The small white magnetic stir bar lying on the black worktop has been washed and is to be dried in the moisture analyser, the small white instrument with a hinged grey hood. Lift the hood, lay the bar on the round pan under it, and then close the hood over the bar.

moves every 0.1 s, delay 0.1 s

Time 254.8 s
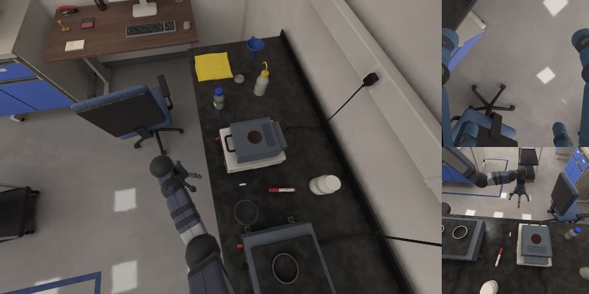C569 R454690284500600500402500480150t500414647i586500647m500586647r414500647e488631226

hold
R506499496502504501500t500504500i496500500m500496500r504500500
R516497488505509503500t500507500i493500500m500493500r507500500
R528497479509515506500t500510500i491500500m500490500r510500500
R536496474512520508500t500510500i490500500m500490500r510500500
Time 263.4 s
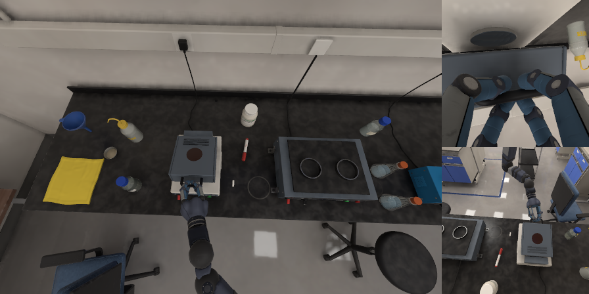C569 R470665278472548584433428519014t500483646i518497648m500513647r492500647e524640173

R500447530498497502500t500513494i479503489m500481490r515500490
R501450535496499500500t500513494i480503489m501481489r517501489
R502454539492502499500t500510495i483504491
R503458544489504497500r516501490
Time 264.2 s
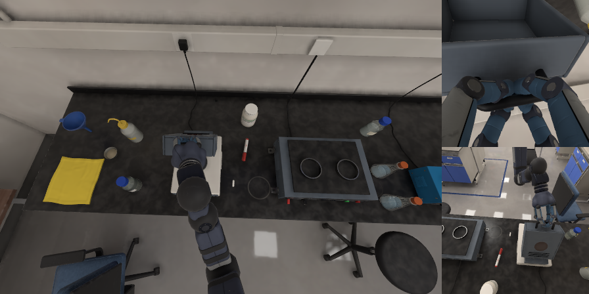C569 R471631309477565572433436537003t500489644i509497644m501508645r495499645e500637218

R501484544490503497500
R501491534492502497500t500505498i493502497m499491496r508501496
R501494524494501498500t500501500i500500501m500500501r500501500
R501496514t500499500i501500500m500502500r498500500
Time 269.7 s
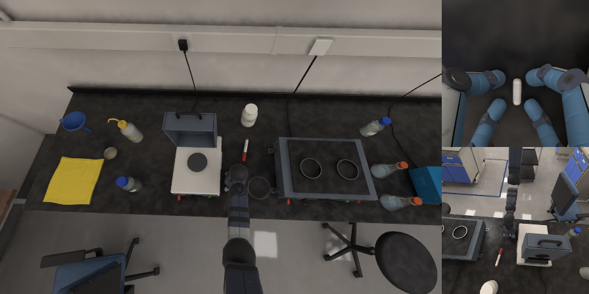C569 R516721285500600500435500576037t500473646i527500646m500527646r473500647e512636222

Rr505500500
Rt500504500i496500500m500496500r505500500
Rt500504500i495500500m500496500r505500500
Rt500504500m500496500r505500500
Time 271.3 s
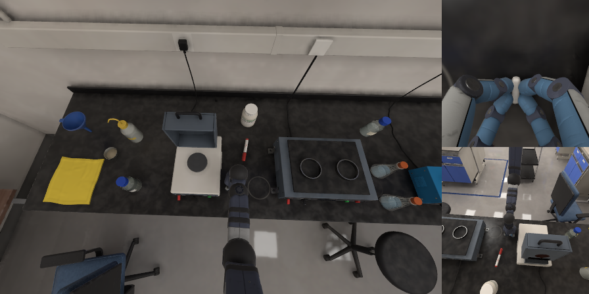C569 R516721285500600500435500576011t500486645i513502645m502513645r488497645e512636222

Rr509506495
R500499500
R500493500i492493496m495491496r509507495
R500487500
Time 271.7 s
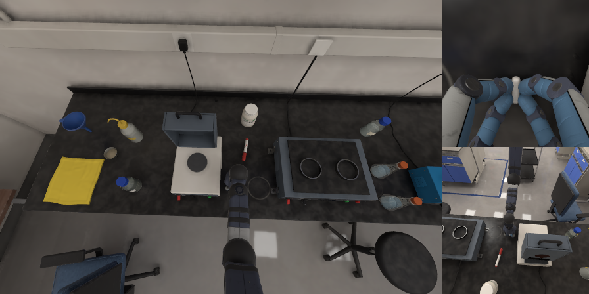C569 R516720285500600500435500576011t500486645i514502645m502514645r488498645e512636222

R500481500
R500476500i492492496m494491495r509507495
R500476500
R500479500
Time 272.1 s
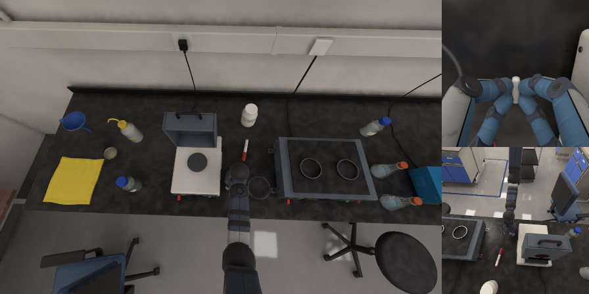C569 R516711285500600500435500576012t500486645i514502645m502513645r488498645e512637219

R500488500
Ri492492495r509509495
hold
hold
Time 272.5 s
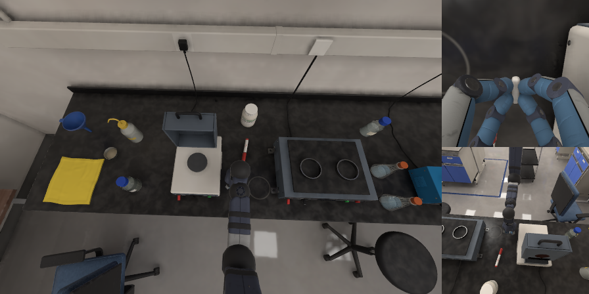C569 R516707285500600500435500576012t500486645i514502645m502513645r488498645e512637219

R500486499501500500500
R499469498503500500500i492492496m492491495
R497456498504500500500
R492450500505500500500
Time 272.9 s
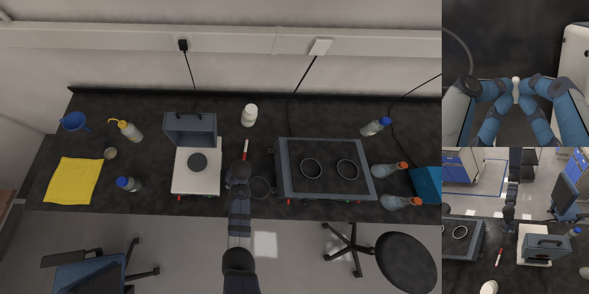C569 R516698285500600503435498576012t500486645i514502645m502514645r488498645e511638216

R477453506507499500500
R461462511508498501500
R449477517508498502500
R444491520508498503500
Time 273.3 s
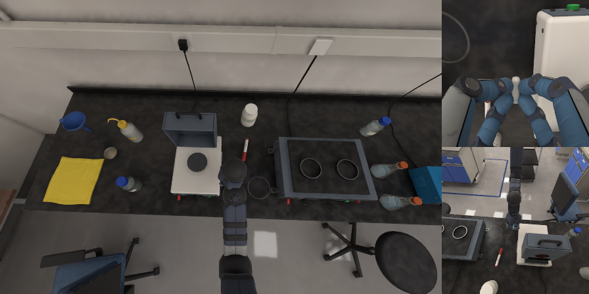C569 R507681287500599513434490574012t500486645i514502645m502514645r488498645e509638215

R441500522506498504500
R443505524503498504500
R452514526497498501500
R463524526490499499500
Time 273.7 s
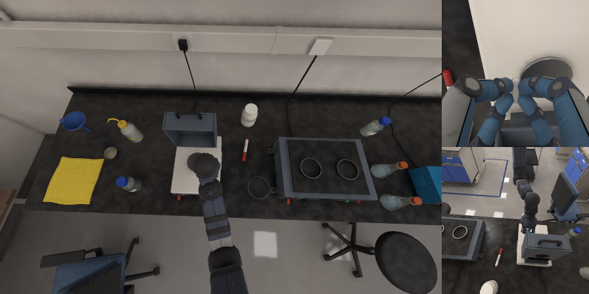C569 R480680298495598520432482571012t500486645i514502645m502514645r488498645e499634225

R476527522488500498500
R487525514489500497500
R496519506
R499511502
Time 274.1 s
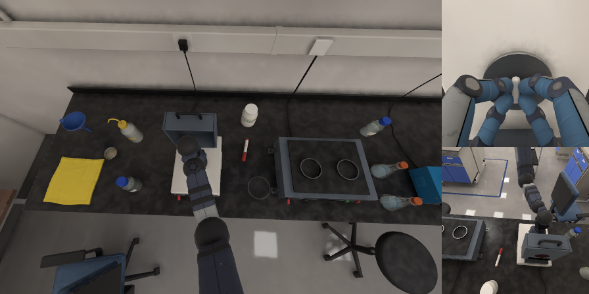C569 R471691306499600504432497573012t500486645i514502645m502514645r488498645e493623240

R500507499500499500500
R500502500
R500499501500500500500
hold
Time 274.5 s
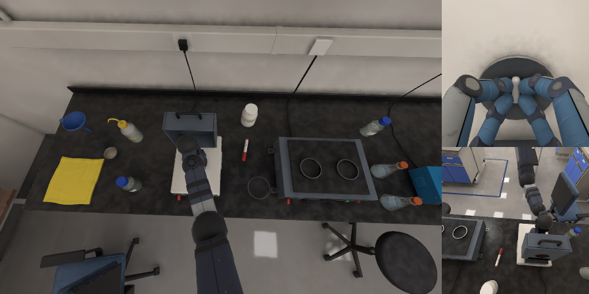C569 R471694306499600503431497572012t500486645i514502645m502514645r488498645e493623240

Rt500505497i494494497m494493496r507506496
Rt500502499i498498499m498498499r503502499
R500499500t500499500i501500500m500501500r499500500
hold
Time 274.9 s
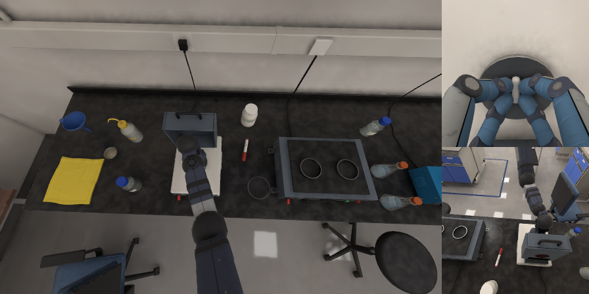C569 R471694306499600503431497572012t500486645i514502645m502514645r487498646e493623240

Rt500499500i501499500m499501500r499501500
Rt500499500i501499500m499501500r499501500
Rt500497500i503499500m499503500r497501500
Rt500492500i508498500m499508500r490502500
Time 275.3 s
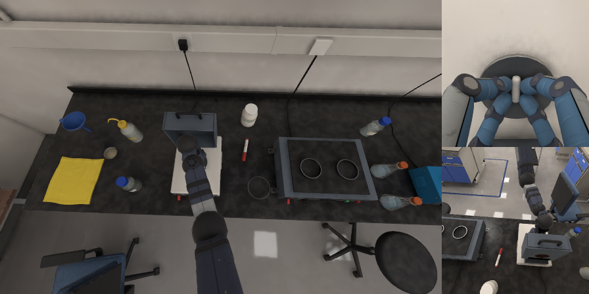C569 R471693306499600503431497572016t500484646i516503645m502516646r486497646e493623240

Rt500491501i510498501m498509501r488502501
Rt500494501i507498501r491502501
Rr496501501
hold
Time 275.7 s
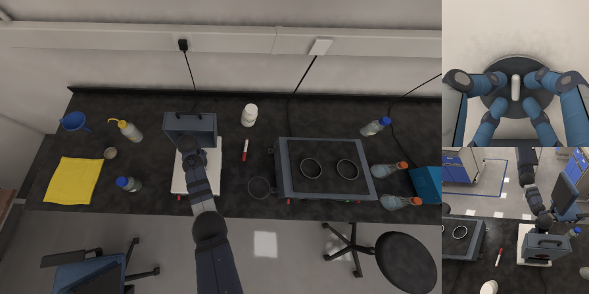C569 R471693306499600503431497572033t500475646i525500646m500524646r475500647e493623240

hold
R500488499t500497500i503500501m500504500r497500500
R500475498502500501500t500496500i504500501
R500466494507499502500r497500500
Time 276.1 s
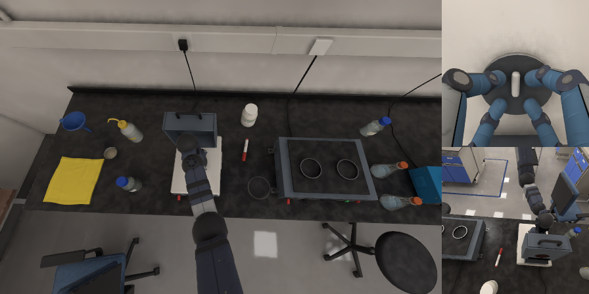C569 R471688306498600505431495573039t500473647i527500647m500527646r473500647e493624239

R500463487512498504500i502500500
R501459483518498506500
R500456481524497508500
R500450483525497508500
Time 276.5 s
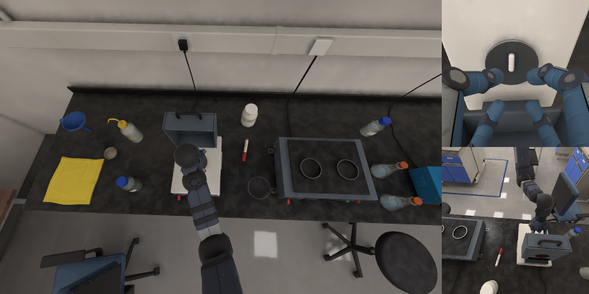C569 R471672301491596526430476568042t500471647i529500647m500529646r471500647e496632227

R501444490523498507500
R500440500520499506500
R501440505516499505500
R501441511513500504500
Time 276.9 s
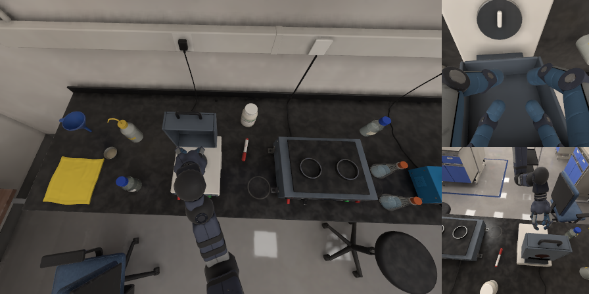C569 R471644299480580556433447552042t500471647i529500647m500529646r471500647e500638216

R501442515512500503500
R502446524508500501500
R504453534504501499500
R504467544499501497500
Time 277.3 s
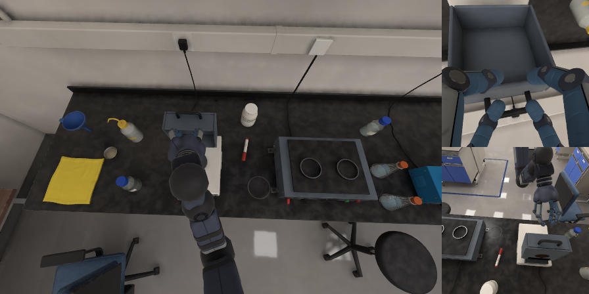C569 R472623307478572565434440545042t500471647i529500647m500529646r471500647e498633225

R503485547495501495500
R501501542494501496500
R498515530i499500500r501500500
R497519518499500500500t500504500i496500500m500497500r504500500
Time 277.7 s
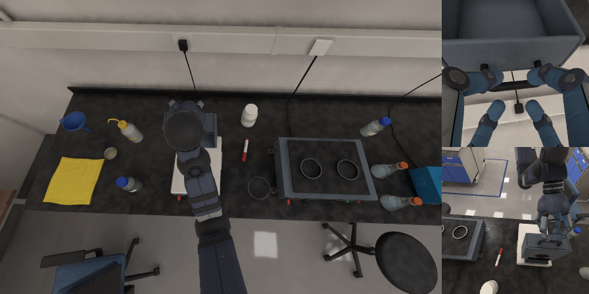C569 R472619326483578561432446550042t500471647i529500647m500529646r471500647e495621244

R497516510t500505500i495500500m500495500r506500500
R498509505500500500500t500505500i495500500
Rt500505500i495500500m500495500r506500500
R500501500t500505500i495500500m500495500r506500500
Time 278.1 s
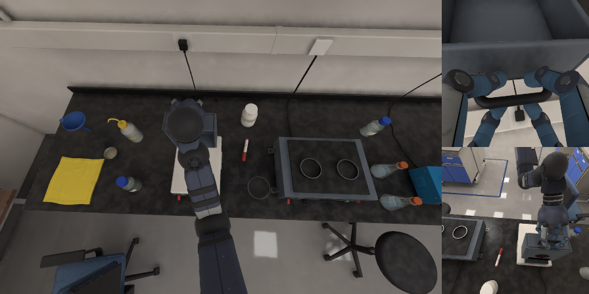C569 R471624330483578560432447550032t500476647i524500647m500525647r477500647e495620244

Rt500505500i495500500m500495500r506500500
Rt500505500i494500500m500495500r506500500
Rt500505500i494500500m500495500r506500500
Rt500505500i494500500m500495500r506500500
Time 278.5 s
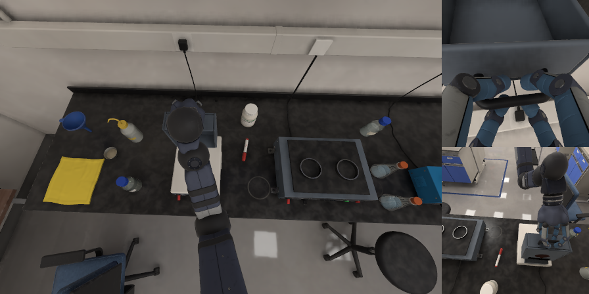C569 R471624330483578560432447550020t500483647i517500647m500519647r484500647e495621244

R501500501t500505500i494500500m500499500r506500500
Rt500505500i494500500r507500500
R500500500t500505500i494500499m500501499r507500499
Rt500505500i494500500r505500499
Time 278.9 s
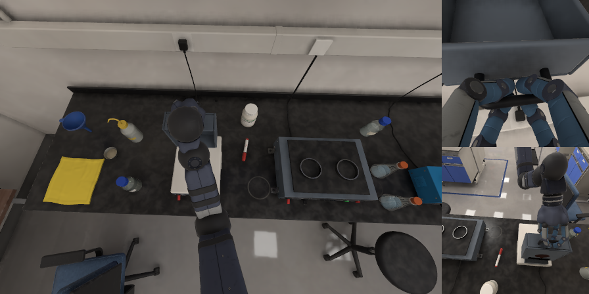C569 R472624330483578560432447550013t500489647i512500647m500518647r489500648e495620244

Rt500501499i497500499m500498499r504500498
R500500499t500505497i492500495m500492497r510499494
R500500496501500500500t500509494i485500490m500485493r517499490
R500500492502500500500t500513492i481500488m500482491r521499487
R499501484504499501500m501485492
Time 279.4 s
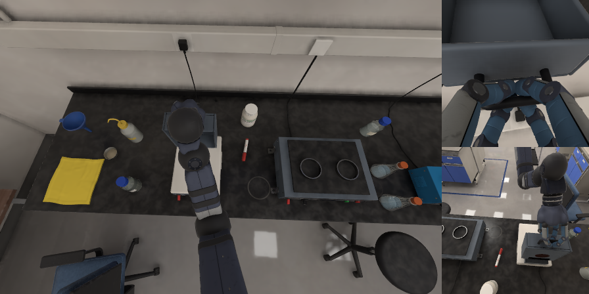C569 R472625329483578561432446550007t500491646i508500646m499514645r492501647e495621243

R499503476506499502500m501487493
R499507465508498502500t500510495i484500491m502489494r517499490
R499512457510497503500t500507496i488500493m502492496r513499493
R498519451511496504500
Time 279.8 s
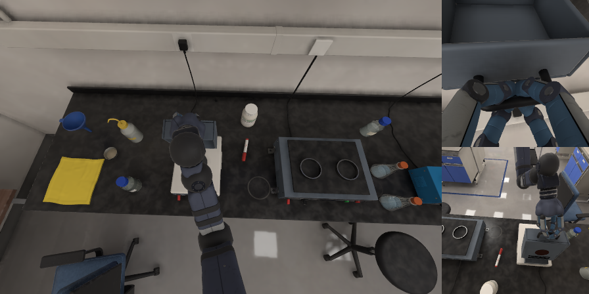C569 R471628317480571568432440542005t500491646i508500646m499512644r494501646e498633226

R498525450512495503500i487500492
R499531452513495503500t500509495i485500491m502490495r515499491
R499535454512495503500t500511494i483501490m502488494r517499490
R498539457509496503500t500512493i481500488m501487493r518499488
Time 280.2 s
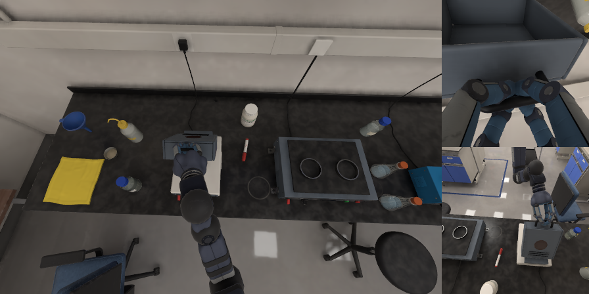C569 R471637300473558577433431528005t500491646i508500646m500512645r494501646e505641201

R497542460507498502500
R498546464505500500500m500486492
R499549469504502498500i481501488
R499552474503504497500
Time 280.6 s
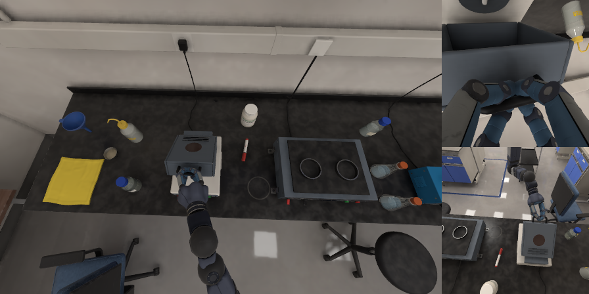C569 R470657283470548583434427518004t500491646i508499646m499512644r495501646e521640173

R500554479503504497500
R501551484503504497500i483500489
R501545489502503497500
R501536493
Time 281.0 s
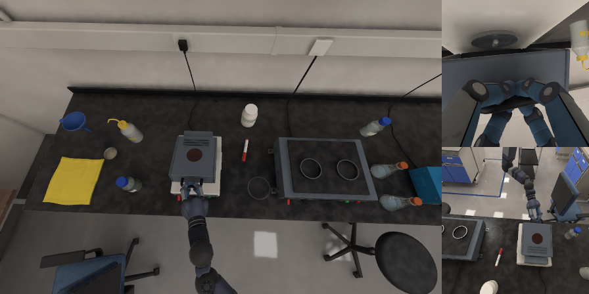C569 R470676276476544586433428518004t500492646i507500646m499512644r494502646e528639175

R501528494t500507496i490500493m501491496r510498493
R501519495t500501500i499500499m501500500r499499499
R501513496t500496501i505500501m501505502r494499501
Rt500494500i507500500m501507501r492499500
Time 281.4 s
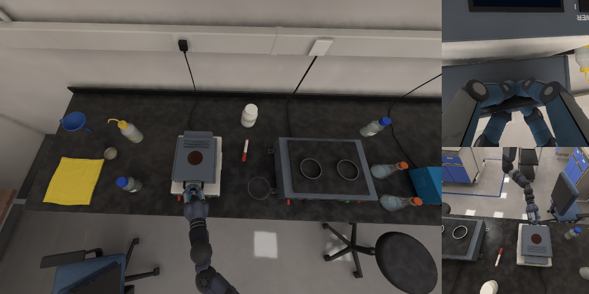C569 R470687276478543587432429518005t500491646i508500646m499513645r493502646e527640177

R500504498500500500500t500494500m502506501
Rt500495500i506500500m502506500r494499500
Rt500493501i507500501m502508500r492499500
Rt500491500i509500500m502512499r490499500
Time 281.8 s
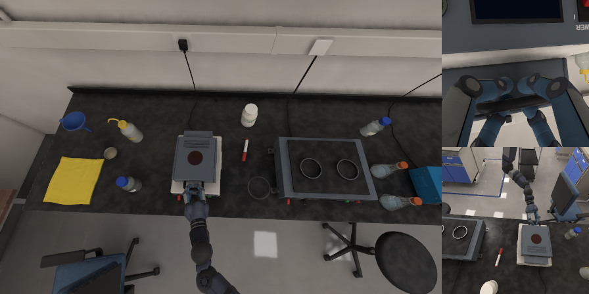C569 R470689275477543587432429518020t500485646i515500646m499521647r485501646e527640177

Rt500493500m502512499r493499500
R500500500t500498500i503500500m500504500r498500500
Rt500498500i504500500m500502500r497500500
Rt500496500i504500500r496500500
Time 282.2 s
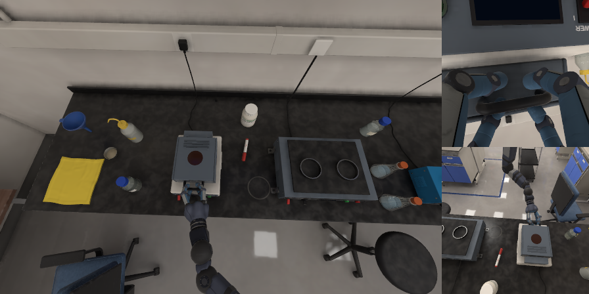C569 R470689275478544587432429518039t500477647i523500646m500532646r477500646e527640177

hold
Rt500498500m500499500
Rm500498500
Rm500497500
Rm500497500
Rm500497500
Rt500503500i498500500m500499500r503500500
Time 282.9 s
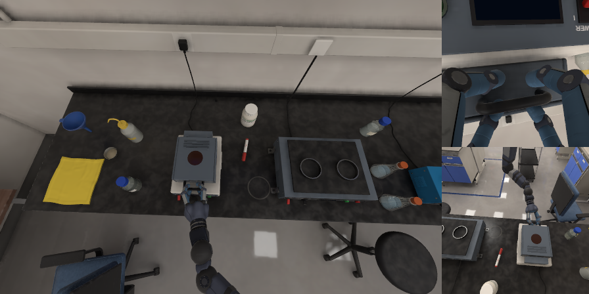C569 R470689275478544587432429518038t500474646i526500646m500528646r473500646e526640177

Rm500497500
Rm500497500
hold
Rt500503499i496500499m500497499r504500499
Rt500507497i490500496m500492497r510500496
R501497495t500505498i492500497m500493497r508500497
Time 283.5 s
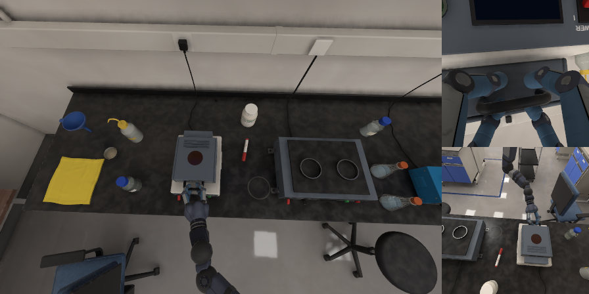C569 R470689275478544587432429518031t500477646i523500646m500525646r477500646e527640177

R504491486t500498500i501500500m500499500r499500500
R505486474496498502500t500490502i511500503m500507501r489500502
R504482464490495505500t500489502i513500503m500510502r489499501
R501479461485493507500t500495501i507500502m500505502r494499501
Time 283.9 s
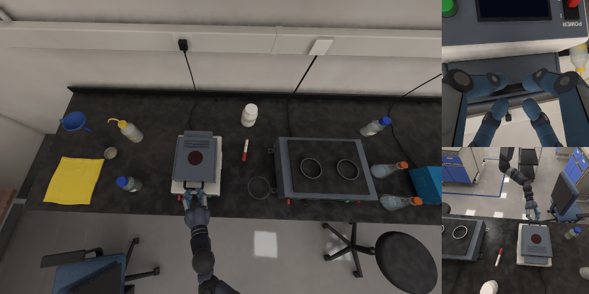C569 R471683265473549583434428521038t500473646i526500646m500527646r474500646e537637177

R498479460480493506500t500496501i506500501m500504501r495500501
R496482464480494505500t500494500i507500500m500506500r494500500
R495486471483495503500t500491500i510500500m500509500r491500500
R497491480488496501500t500491500i509500500m500509500r491500500
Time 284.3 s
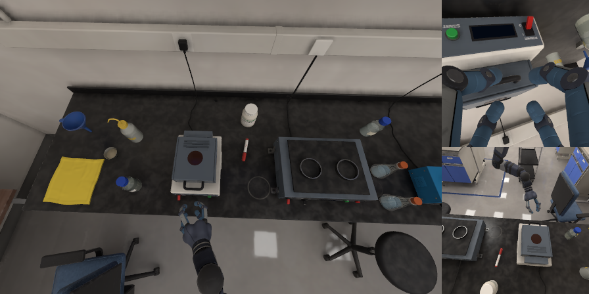C569 R470677251463565567437430533049t500467647i532500646m500532646r468500646e546633174

R498495491
hold
hold
hold
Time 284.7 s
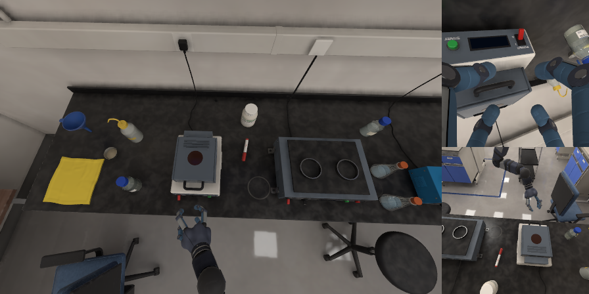C569 R470675247461569561436432537064t500460647i540500647m500540647r461500646e546632170

hold
hold
hold
hold
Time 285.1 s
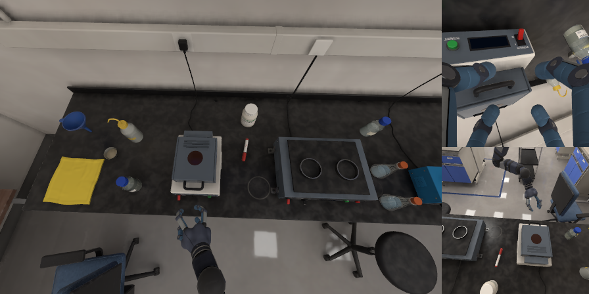C569 R470675247461569561436432537064t500460647i540500647m500540647r460500646e546632170

hold
hold
hold
hold
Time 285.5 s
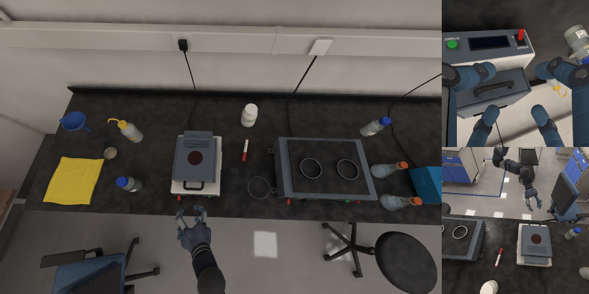C569 R470675247461569561436432537064t500460647i540500647m500540647r460500646e546632170

done
